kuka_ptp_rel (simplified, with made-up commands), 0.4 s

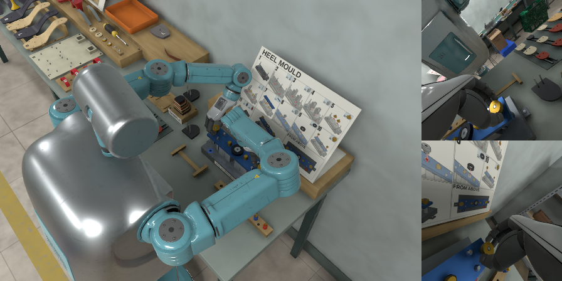R joints 102 13 -109 91 73 -103 146, 511 -122 122, -1 0 -100, 36 -93 0, 26, tips 16 25 124, 24 66 125, 6 66 125. L joints 94 5 -101 38 120 -108 -139, 513 114 122, 1 0 -100, 99 11 1, 26, tips 15 -27 125, 24 -68 125, 6 -67 126. Torso joints 291. Base. Camera -103 -566 1176, 41 48 -78, 75 -66 -1

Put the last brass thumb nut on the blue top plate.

R: PTP_REL {A1 5.38, A2 14.15, A3 -6.59, A4 19.87, A5 -19.40, A6 25.06, A7 -33.23}
R: GRIP(29.0)
R: SET_thumb({thumb_x 0.2, thumb_y 1.0, thumb_z -0.5})
R: SET_index({index_x 0.0, index_y 1.7, index_z 0.0})
R: SET_middle({middle_x 0.0, middle_y 2.2, middle_z 0.0})
L: PTP_REL {A1 0.60, A2 20.64, A3 1.79, A4 27.54, A5 6.67, A6 31.31, A7 46.05}
L: GRIP(30.5)
L: SET_thumb({thumb_x 0.0, thumb_y 1.0, thumb_z 0.0})
L: SET_index({index_x 0.1, index_y -1.1, index_z 0.0})
L: SET_middle({middle_x 0.0, middle_y -2.0, middle_z -0.3})
